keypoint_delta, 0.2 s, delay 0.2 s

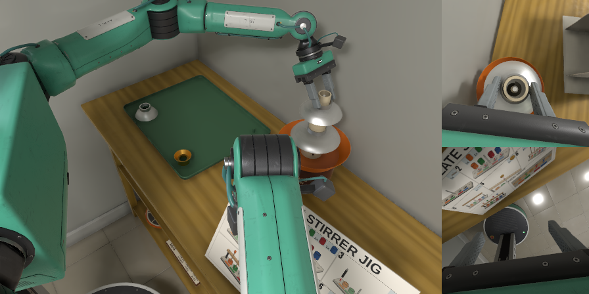R 48 525 289, 0 100 0, 29 0 -96, 110. L 274 577 760, 35 84 -42, -79 2 -61, 50. Camera 878, -1 71 71, 100 2 0

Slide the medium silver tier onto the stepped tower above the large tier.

R500500500 L500510500508500506493500494
